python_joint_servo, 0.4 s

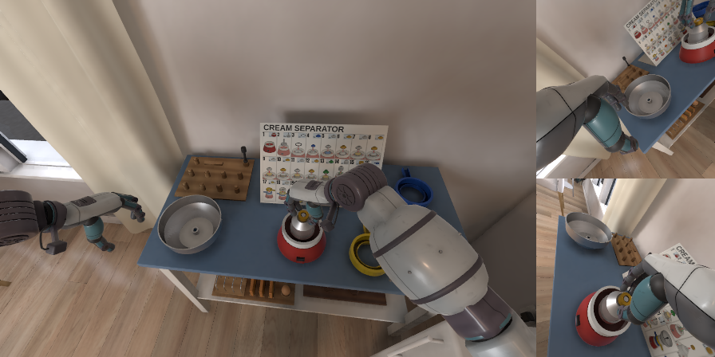R joints 14 54 -8 120 62 -64 -12, 546 -322 164, 3 0 -100, 77 64 3, 33, tips 21 32 153, 34 85 155, 9 86 155. L joints 81 67 -88 133 44 -55 48, 520 169 221, 0 0 -100, -87 50 0, 76, tips 21 -9 153, 34 -106 154, 9 -106 154. Torso joints 542. Base. Camera 147 -222 810, 65 -1 -76, -8 -99 -6
right.servo_j([0.241, 0.945, -0.134, 2.090, 1.082, -1.118, -0.212])
right.gripper.move(0.033)
right.move_thumb(0.021, 0.032, 0.153)
right.move_index(0.034, 0.085, 0.155)
right.move_middle(0.009, 0.086, 0.155)
left.servo_j([1.411, 1.162, -1.541, 2.326, 0.761, -0.961, 0.842])
left.gripper.move(0.076)
left.move_thumb(0.021, -0.009, 0.153)
left.move_index(0.034, -0.106, 0.154)
left.move_middle(0.009, -0.106, 0.154)
torso.move(0.542)
base.move(0.000, 0.000, 0.000)

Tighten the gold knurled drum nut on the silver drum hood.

right.servo_j([0.486, 0.948, -0.291, 1.854, 1.566, -1.373, -1.000])
left.servo_j([1.413, 1.163, -1.539, 2.328, 0.762, -0.963, 0.842])
left.gripper.move(0.077)
torso.move(0.541)
